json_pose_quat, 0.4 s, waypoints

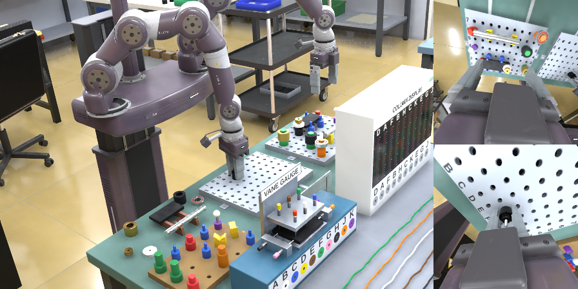R 319 52 39, 0 1 -100, 97 -26 0, 27. L 403 424 215, 0 0 -100, 0 -100 0, 94. Base. Camera 1320 -1019 892, -63 63 -46, 74 67 -10
{"right": {"position": [0.319, 0.052, 0.039], "rotation": [0.003, -0.793, -0.609, -0.001], "gripper": 0.027}, "left": {"position": [0.403, 0.424, 0.215], "rotation": [0.001, 1.000, 0.000, -0.001], "gripper": 0.094}, "base": [0.000, 0.000, 0.000]}

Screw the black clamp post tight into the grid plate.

{"right": {"position": [0.318, 0.050, 0.040], "rotation": [-0.001, -0.983, -0.185, 0.000], "gripper": 0.025}, "left": {"position": [0.404, 0.423, 0.216], "rotation": [0.000, 1.000, 0.000, 0.000]}}
